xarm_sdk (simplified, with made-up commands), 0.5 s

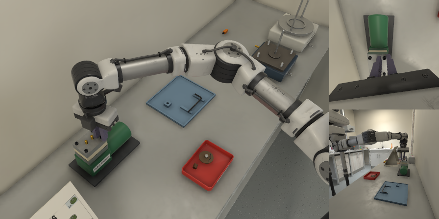R 818 189 144, -1 -1 -100, -99 -17 1, 15. Base. Camera 379 533 866, 36 -55 -75, -82 -57 3
arm.set_servo_cartesian([817.6, 188.9, 144.0, 179.4, -0.3, -80.3])
arm.set_gripper_position(114)
base.move(0.0, 0.0, 0.0)

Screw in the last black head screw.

arm.set_servo_cartesian([817.8, 189.3, 143.8, 179.5, 0.6, -9.3])
